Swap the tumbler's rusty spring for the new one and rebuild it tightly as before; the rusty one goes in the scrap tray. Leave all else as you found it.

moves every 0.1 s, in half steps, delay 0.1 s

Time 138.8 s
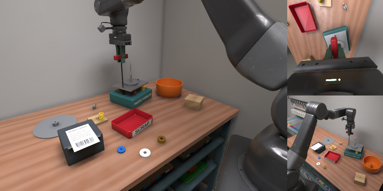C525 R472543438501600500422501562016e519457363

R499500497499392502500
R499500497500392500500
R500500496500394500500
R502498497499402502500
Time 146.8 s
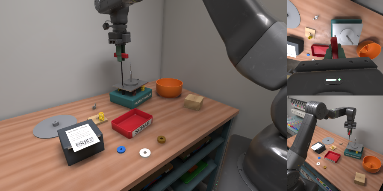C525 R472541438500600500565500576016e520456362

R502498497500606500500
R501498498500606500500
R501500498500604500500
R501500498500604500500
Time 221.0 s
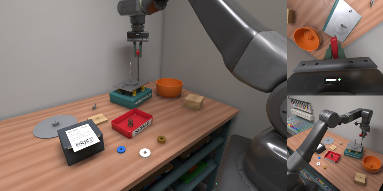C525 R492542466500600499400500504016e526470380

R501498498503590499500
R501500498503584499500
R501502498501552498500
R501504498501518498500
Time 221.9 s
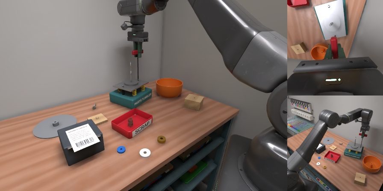C525 R492542466500600499425500566016e526470380

R501498498503572499500
R501498498501586498500
R501498498500590500500
R500498496501592498500
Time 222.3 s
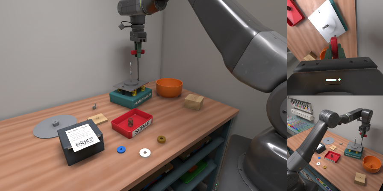C525 R492541466499600499462500592016e526470381

R500500496501584498500
R502502497501552498500
R501504498500518500500
hold
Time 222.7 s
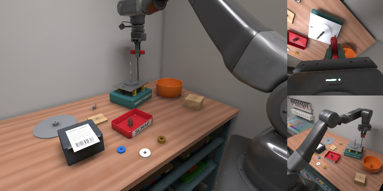C525 R492542466500600500519500598016e526470380

hold
R502498497
R504494498
R503498499
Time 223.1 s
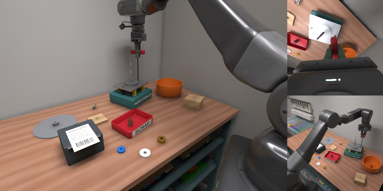C525 R492541466499600500519500598016e526470380

R501504498
R500506496
hold
hold
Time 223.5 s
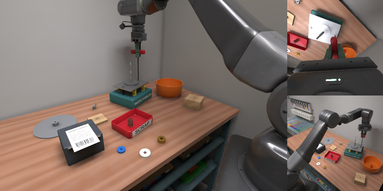C525 R492541466500600500519500598016e526470380

R499500497
R500494496
R500500496
R500506496
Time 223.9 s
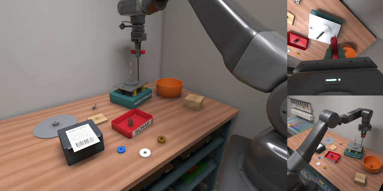C525 R492541466500600500519500598016e526470380

hold
R499506497
hold
hold
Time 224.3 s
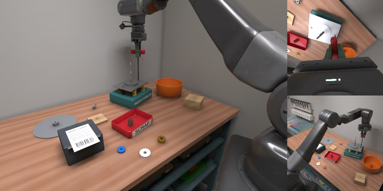C525 R492541466500600500519500598016e526470380

R499500497
R499494497
R499500497
R500506496
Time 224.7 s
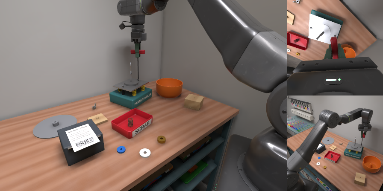C525 R492541466500600500519500598016e526470380

R500506496
hold
hold
R501502498
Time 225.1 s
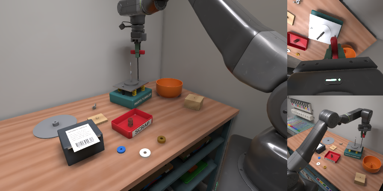C525 R492542466500600500519500598016e526470380

R502498497500506500500
R502498497500538500500
R500498496501574498500
R499498497501588498500
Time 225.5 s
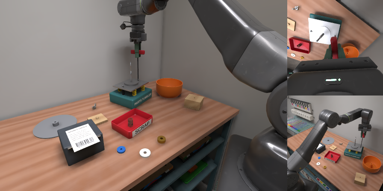C525 R492542466500600500547500588016e526470380

R501498498500590500500
R501498498500590500500
R501498498500584500500
R500502496500552500500
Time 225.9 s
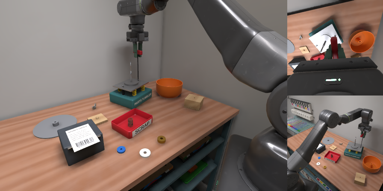C525 R491542466500600500592500540016e526470380

R500504496
R499504497500502500500
R499504497500500500500
hold
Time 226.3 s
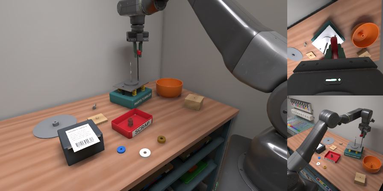C525 R491542466500600500595500532016e526470380

hold
R499498497
R499494497
R501498498
R502504497
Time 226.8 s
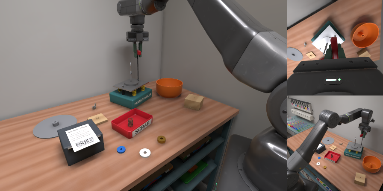C525 R491541466500600500595500532016e526470380

hold
R499504497
hold
hold
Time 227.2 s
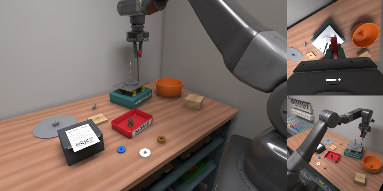C525 R491542466500600500595500532016e526470380

R501502498
R501498498500506500500
R501498498500538500500
R500498496502572501500
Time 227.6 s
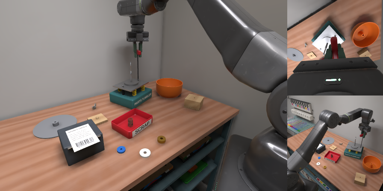C525 R491542466500600499598500520016e526470381

R500498496502588501500
R499498497500590500500
R501498498500590500500
R501500498500584500500
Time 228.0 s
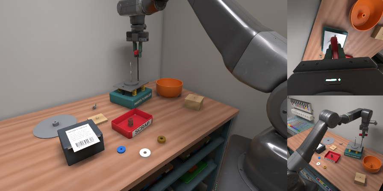C525 R491542466500600500592500462016e526470380

R502500497502552501500
R499504497502518501500
hold
hold
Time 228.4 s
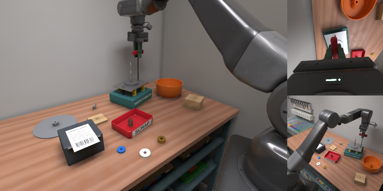C525 R492542466500600500575500434016e526470380

hold
hold
R501500498502546501500
R502500497502592501500
R502500497501606503500
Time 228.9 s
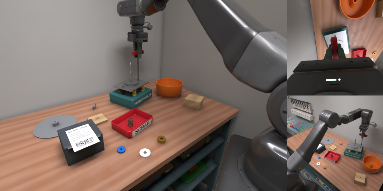C525 R492542466500600500557500418016e526470380

R501500498499608502500
R499500497500608500500
R499500497500608500500
R500500496502608501500
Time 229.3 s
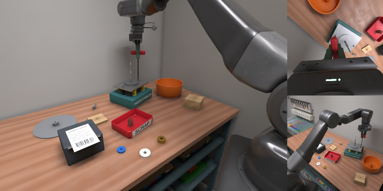C525 R492542466500600500489500401016e526470380

R501498498502600501500
R501492498502556501500
R501486498500504500500
R501486498502452501500
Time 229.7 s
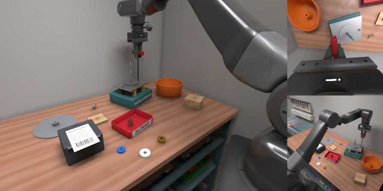C525 R492542466500600500431500427016e526470380

R499494497502412501500
R500498496500398500500
R500498496500396500500
R501498498500396500500
